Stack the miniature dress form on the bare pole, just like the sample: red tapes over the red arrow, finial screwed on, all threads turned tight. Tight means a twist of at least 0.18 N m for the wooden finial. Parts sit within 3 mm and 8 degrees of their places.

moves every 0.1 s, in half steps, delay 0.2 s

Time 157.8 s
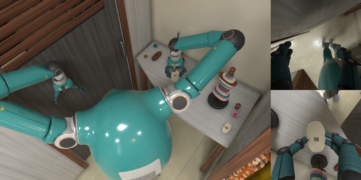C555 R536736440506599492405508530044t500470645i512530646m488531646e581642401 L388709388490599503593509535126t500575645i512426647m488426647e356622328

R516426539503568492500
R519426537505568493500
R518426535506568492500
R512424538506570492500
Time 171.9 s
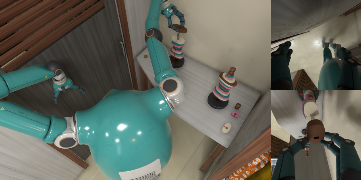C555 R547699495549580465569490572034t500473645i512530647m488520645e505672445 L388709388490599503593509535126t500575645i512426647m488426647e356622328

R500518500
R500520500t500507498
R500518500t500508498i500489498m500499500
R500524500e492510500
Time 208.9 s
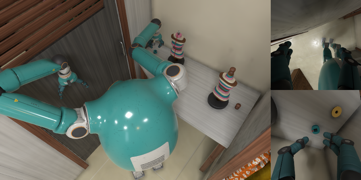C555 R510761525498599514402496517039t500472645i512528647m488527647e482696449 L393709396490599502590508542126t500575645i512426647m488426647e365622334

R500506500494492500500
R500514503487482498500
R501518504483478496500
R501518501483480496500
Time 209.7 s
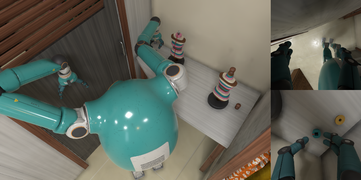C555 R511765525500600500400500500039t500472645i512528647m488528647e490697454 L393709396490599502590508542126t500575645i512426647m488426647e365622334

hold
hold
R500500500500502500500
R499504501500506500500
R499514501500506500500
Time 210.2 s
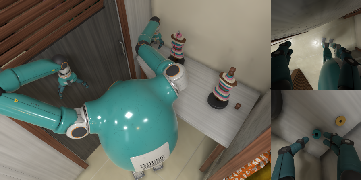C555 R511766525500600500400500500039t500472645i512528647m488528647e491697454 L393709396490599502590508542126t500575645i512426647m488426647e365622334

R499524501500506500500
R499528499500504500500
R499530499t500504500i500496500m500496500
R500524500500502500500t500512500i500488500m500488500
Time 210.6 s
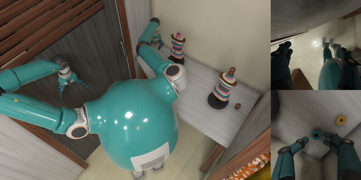C555 R510769525500600500400500504039t500472645i512528647m488528647e492700454 L393709396490599502590508542126t500575645i512426647m488426647e365622334

R501516501t500512500i500488500m500488500
R500508500t500503499i500497499m500498499
R499506499t500510496i500493497m500493497
Rt500519491i500486494m500487494
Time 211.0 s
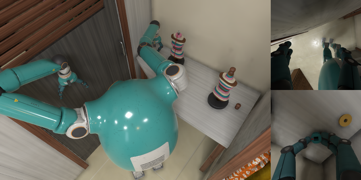C555 R510773525500600500400500505023t500479646i512520647m488520647e493701454 L393709396490599502590509542126t500575645i512426647m488426647e365622334

Rt500524489i500482493m500482493
Rm500483494
R500498500t500522490i500482494
R500482500500508500500
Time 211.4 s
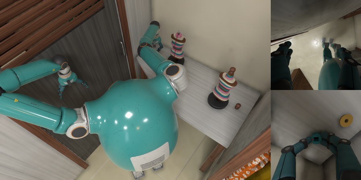C555 R510774525500600500400500505021t500481644i512520646m488519645e493702454 L393709396490599502590508542126t500575645i512426647m488426647e365622334

R501462499501516501500
R503438495501528501500e476462497
R506422489500542500500e470454497
R508410482500554500500e466452492
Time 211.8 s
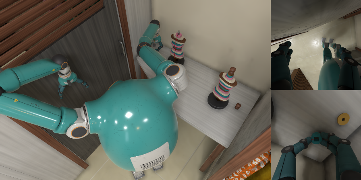C555 R510769525499600500401499514021t500481644i512520646m488519646e490698454 L393709396490599502590509542126t500575645i512426647m488426647e365622334

R511408474500562500500e467454490
R516404473500566500500e471452488
R517408468500568500500e475454490
R522416467497570500500e481456493
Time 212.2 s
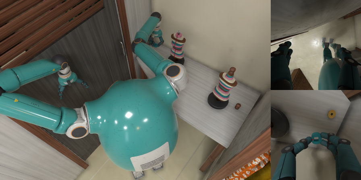C555 R513749521499600501415499553021t500481644i512520646m488519646e483687451 L393709396490599502590509542126t500575645i512426647m488426647e365622334

R525416467499572501500e488456495
R529418469499572501500e493458495
R532416469500572500500e496456496
R530420468497572500500
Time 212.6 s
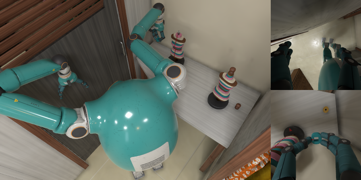C555 R518731514499600501453499588021t500481644i512520646m488519646e479678450 L392709396490599502590509542126t500575645i512426647m488426647e365622334

R532418469499572501500
R536418468499572501500e507444499
R540420467499570501500e511434498
R553426466497566500500e520430498
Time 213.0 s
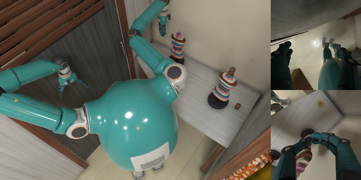C555 R525713507499600501505499600021t500481644i512520646m488519646e480668449 L393709396490599502590509542126t500575645i512426647m488426647e365622334

R567434464499562499500e528436502
R579448462499558499500e535454509
R579460465499550501500e539462511
R552480478499530501500e528468504
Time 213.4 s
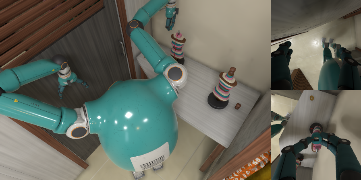C555 R537698499500600500551500586021t500481644i512520646m488519646e485655450 L393709396490599502590508542126t500575645i512426647m488426647e365622334

R522492491e511478498
Re500492497
hold
hold
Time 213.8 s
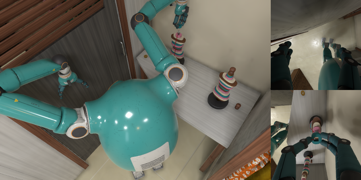C555 R546694495499600500566501575021t500481644i512520646m488519646e489650450 L393709396490599502590509542126t500575645i512426647m488426647e365622334

hold
hold
R501510499500504500500
R504522499501508501500
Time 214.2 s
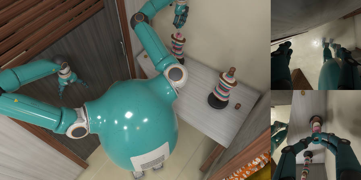C555 R546694496499600500566501575021t500481644i512520646m488519646e489650450 L393709396490599502590508542126t500575645i512426647m488426647e365622334

R504532499501508501500
R503532500501506501500
R500528500
R500522500
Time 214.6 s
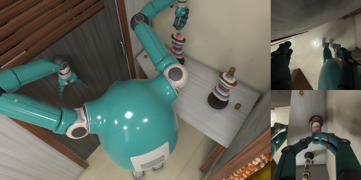C555 R547699495499600500569501572021t500481644i512520646m488519646e489653451 L393709396490599502590509542126t500575645i512426647m488426647e365622334

R500520500
R500518500
R500518500
R500518500
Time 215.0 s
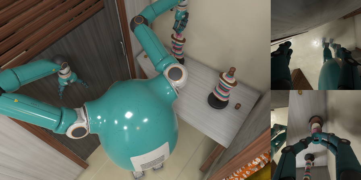C555 R547703495498600500570501572021t500481644i512520646m488519646e488655452 L393709396490599502590508542126t500575645i512426647m488426647e365622334

R500518500
R500516500
R500510500
R500506500
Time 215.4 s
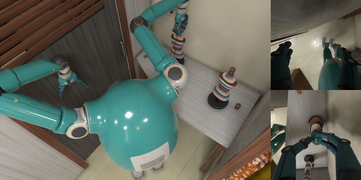C555 R547707495498600500570501572021t500481644i512520646m488519646e488658452 L393709396490599502590508542126t500575645i512426647m488426647e365622334

hold
hold
Rt500518492i500486495m500487495
Rt500511497i500491498m500493499
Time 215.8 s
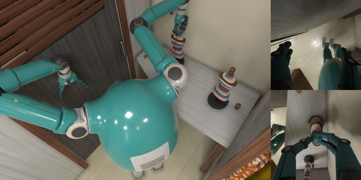C555 R547708495498600500570501572021t500481644i512520646m488519646e487658452 L393709396490599502590508542126t500575645i512426647m488426647e365622334

Rt500488506i500514505m500511504
Rt500461506i500539504m500530506
Rt500449501i500544502m500550501
Rt500457497i500534498m500539499
Ri500521496m500528495
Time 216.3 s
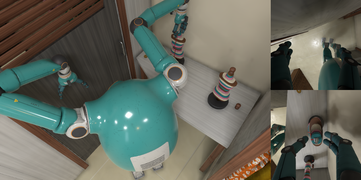C555 R547708495498600500570501572080t500450651i512549652m488545652e487658452 L393709396490599502590509542126t500575645i512426647m488426647e365622334

Rt500489497i500514496m500514496
Rt500494498
R499498501500498500500t500502499i500499499m500498499
R499486501500490500500t500511499i500489499m500489499e502484496
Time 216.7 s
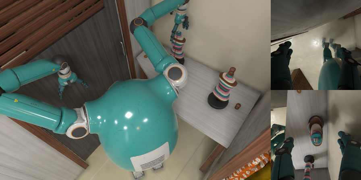C555 R547708495498600500570501572126t500426646i512572647m488573647e487658452 L393709396490599502590509542126t500575645i512426647m488426647e365622334

R496474501500484500500m500489500
R492474500500482500500t500511499i500490499m500489499
R484486501500482500500t500508500i500489500m500488500
R470500505500474500500t500507500i500488500m500488500
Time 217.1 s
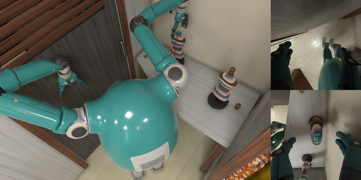C555 R546704495498600500563501578106t500437646i512560646m488561647e488655451 L393709396490599502590508542126t500575645i512426647m488426647e365622334

R456514507500462500500t500505500i500487500m500488500
R444532507500446500500t500506500i500488497m500488497
R437546508500432500500t500507499i500488491m500488492e462516478
R436552509500426500500t500508500i500486485m500487487e463518477
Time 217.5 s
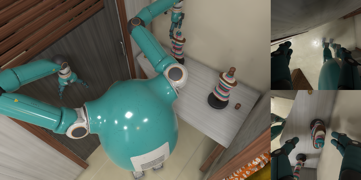C555 R537707497498600500538501592084t500445646i512546646m488547646e482656448 L393709396490599502590509542126t500575645i512426647m488426647e365622334

R437548511500422500500t500509498i500488487m500488487e466518480
R443550511500422500500t500509494i500496493m500490491e471522483
R447550510500422500500t500510491i500497497m500497496e475522484
R453548510501422499500t500510488i500497499m500498499e478520485
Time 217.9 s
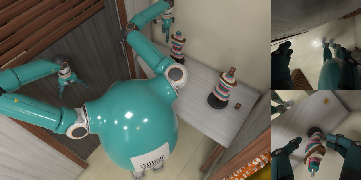C555 R524718498498600499482501598058t500456644i512531631m488531632e475661444 L393709396490599502590509542126t500575645i512426647m488426647e365622335

R457554509500422500500t500512489
R461558511500422500500t500508497m500497499
R464558511501422501500t500504503i500494498m500493498
R465560512501420501500t500496502i500499500m500499500
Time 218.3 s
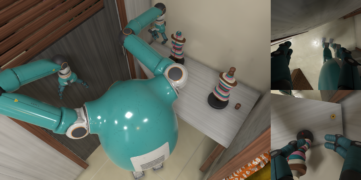C555 R514729500499600498431501573042t500469631i512528631m488529631e471666441 L393709396490599502590509542126t500575645i512426647m488426647e365622334

R467558514503422500500t500500496i500501500e493524498
R465558515501422499500t500501495m500503501e496524498
R465560518501422499500t500503496e499528501
R463558525500422500500t500503499i500496499m500497499
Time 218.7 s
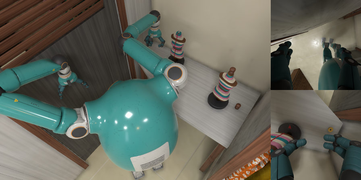C555 R507742503500600499402500522041t500469631i512527630m488527631e469672441 L393709396490599502590508542126t500575645i512426647m488426647e365622334

R460562527500422500500t500501500i500500501m500501500
R457558533501424501500m500501500
R457560536501426501500i500502501
R463560533503434500500
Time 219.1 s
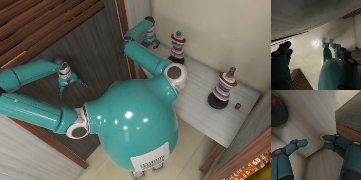C555 R498755509500600499406499465039t500471630i512527631m488527630e471680442 L393709396490599502590509542126t500575645i512426647m488426647e365622334

R469556528503446500500e519530515
R479544519501462501500
R490532509500476500500
R496520504500486500500
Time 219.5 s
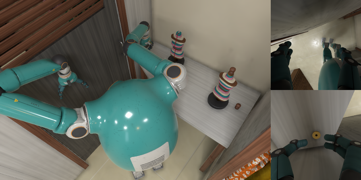C555 R491767515500600499428499431040t500471630i512528631m488528630e475687446 L393709396490599502590508542126t500575645i512426647m488426647e365622334

R499510501
R499504501501498501500
R500502500
hold
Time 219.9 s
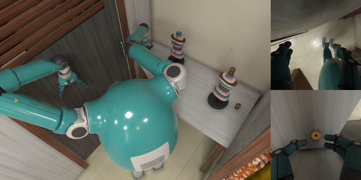C555 R490770515500600499433499426040t500471630i512528631m488528630e476689446 L393709396490599502590508542126t500575645i512426647m488426647e365622334

hold
R500512500
R500524500
R500532500
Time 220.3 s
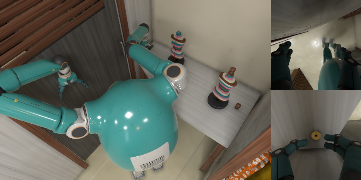C555 R491770515500600500433499426040t500471630i512528631m488528630e476689446 L393709396490599502590508542126t500575645i512426647m488426647e365622334

R500530500
R500524500
R500516500
R500510500
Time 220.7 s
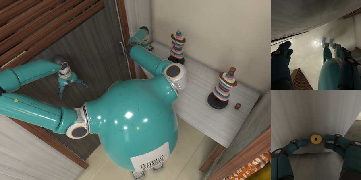C555 R491777515500600499433499426040t500471630i512528631m488528630e478693447 L393709396490599502590509542126t500575645i512426647m488426647e365622334

R500506500
hold
hold
Rt500506500i500495500m500495500
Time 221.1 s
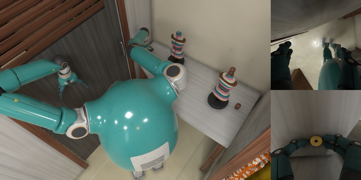C555 R491778515500600500433499426040t500471630i512528631m488528630e478694447 L393709396490599502590508542126t500575645i512426647m488426647e365622334

hold
Ri500495500m500495500
Rt500503500i500495500m500495500
Ri500495500m500495500
Rt500502500i500495500m500495500
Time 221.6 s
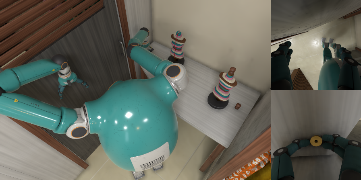C555 R491778515500600500433499426029t500477630i512522631m488523630e478694447 L393709396490599502590508542126t500575645i512426647m488426647e365622334

Rt500503500i500495500m500495500
Rt500503500i500495500m500495500
Rt500501500i500495500m500495500
Rt500500499i500499499m500500499
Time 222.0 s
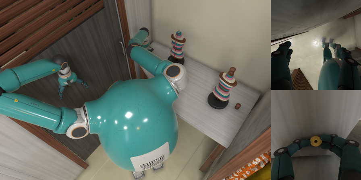C555 R491778515500600500433499426021t500479630i512517631m488517631e478694447 L393709396490599502590508542126t500575645i512426647m488426647e365622334

Rt500502498i500498499m500499499
Rt500503498
R500498500t500505498i500497499m500497499
R500492500500502500500t500504499
R500486500
R500484500500502500500i500496498
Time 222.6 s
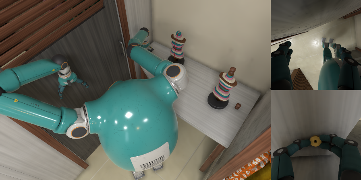C555 R491778515500600499433499426021t500479629i512517631m488517631e478693447 L393709396490599502590509542126t500575645i512426647m488426647e365622334

R503486500500502500500
R503486500499502499500
R506470498499506499500e494478500
R516444494497512500500e490460498
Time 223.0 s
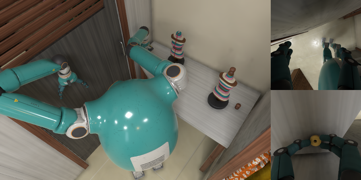C555 R491775515500600499432499427020t500479630i512517631m488517631e477692446 L393709396490599502590508542126t500575645i512426647m488426647e365622334

R532424488497516500500e489450497
R549420480497520500500
R558418478497524500500
R559418482494526500500
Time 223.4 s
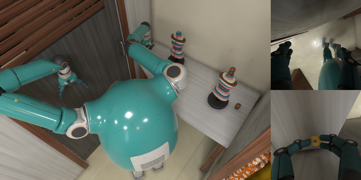C555 R496762513500600498425499434020t500479630i512516631m488517631e475682446 L393709396490599502590508542126t500575645i512426647m488426647e365622334

R557412489494528500500
R554408495496528498500e518448511
R550406499497530497500e519446510
R547404501499530499500
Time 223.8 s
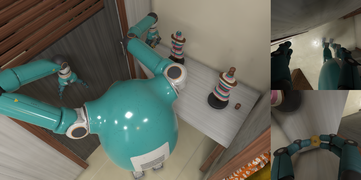C555 R508744510499600495413497450020t500479630i512516631m488517631e477672447 L393709396490599502590509542126t500575645i512426647m488426647e365622334

R545404500499530499500
R544402498501530499500
R546408491501528499500
R553412482501528499500e521450500
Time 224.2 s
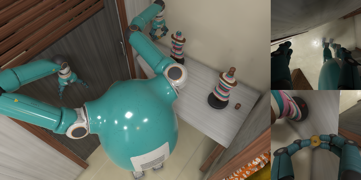C555 R518723510500600495404498471020t500479630i512516631m488517631e481662449 L393709396490599502590508542126t500575645i512426647m488426647e365622334

R563426471503526497500e519452497
R572438460504524499500
R578448452504522499500
R579458448501520499500
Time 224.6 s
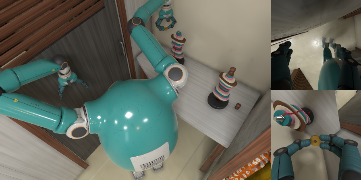C555 R531706505500600498400500490020t500479630i512516631m488517631e485652449 L393709396490599502590508542126t500575645i512426647m488426647e365622334

R565470456501516499500
R535486477
R512498492
hold
